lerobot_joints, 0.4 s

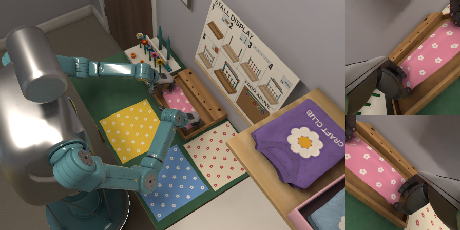R joints 40 13 -43 80 6 -69 43, 576 -115 28, 0 0 -100, 100 -3 0, 30, tips 15 24 124, 21 69 125, 4 69 125. L joints 43 14 -45 77 11 -66 41, 584 111 28, 0 0 -100, -100 4 0, 30, tips 15 -24 124, 21 -69 125, 4 -69 125. Torso joints 314. Base. Camera 101 -702 1399, 28 43 -86, 85 -52 2
{"right_j1.pos": 39.9, "right_j2.pos": 12.8, "right_j3.pos": -43.1, "right_j4.pos": 79.8, "right_j5.pos": 6.3, "right_j6.pos": -69.1, "right_j7.pos": 43.3, "right_grip.pos": 31, "right_thumb_x.pos": 15.1, "right_thumb_y.pos": 24.1, "right_thumb_z.pos": 124.2, "right_index_x.pos": 21.2, "right_index_y.pos": 68.7, "right_index_z.pos": 125.3, "right_middle_x.pos": 4.1, "right_middle_y.pos": 69.1, "right_middle_z.pos": 125.3, "left_j1.pos": 42.6, "left_j2.pos": 13.7, "left_j3.pos": -45.5, "left_j4.pos": 77.1, "left_j5.pos": 10.6, "left_j6.pos": -65.9, "left_j7.pos": 40.5, "left_grip.pos": 31, "left_thumb_x.pos": 14.7, "left_thumb_y.pos": -24.2, "left_thumb_z.pos": 124.0, "left_index_x.pos": 20.9, "left_index_y.pos": -69.3, "left_index_z.pos": 125.4, "left_middle_x.pos": 3.9, "left_middle_y.pos": -69.4, "left_middle_z.pos": 125.1, "t1.pos": 314.1, "forward.pos": 0.0, "left.pos": 0.0, "turn_left.pos": 0.0}

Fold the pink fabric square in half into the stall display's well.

{"right_j1.pos": 39.9, "right_j2.pos": 12.6, "right_j3.pos": -43.1, "right_j4.pos": 78.9, "right_j5.pos": 6.2, "right_j6.pos": -68.5, "right_j7.pos": 43.3, "right_grip.pos": 32, "right_thumb_x.pos": 15.1, "right_thumb_y.pos": 23.7, "right_thumb_z.pos": 124.3, "right_index_x.pos": 21.1, "right_index_y.pos": 69.8, "right_index_z.pos": 125.3, "right_middle_x.pos": 4.0, "right_middle_y.pos": 69.0, "right_middle_z.pos": 125.3, "left_j1.pos": 42.6, "left_j2.pos": 13.5, "left_j3.pos": -45.5, "left_j4.pos": 76.3, "left_j5.pos": 10.6, "left_j6.pos": -65.4, "left_j7.pos": 40.5, "left_grip.pos": 32, "left_thumb_x.pos": 14.8, "left_thumb_y.pos": -23.6, "left_thumb_z.pos": 124.0, "left_index_x.pos": 21.9, "left_index_y.pos": -69.2, "left_index_z.pos": 125.4, "left_middle_x.pos": 4.0, "left_middle_y.pos": -69.3, "left_middle_z.pos": 125.1, "t1.pos": 313.7, "forward.pos": -0.1, "left.pos": 0.3, "turn_left.pos": 0.0}
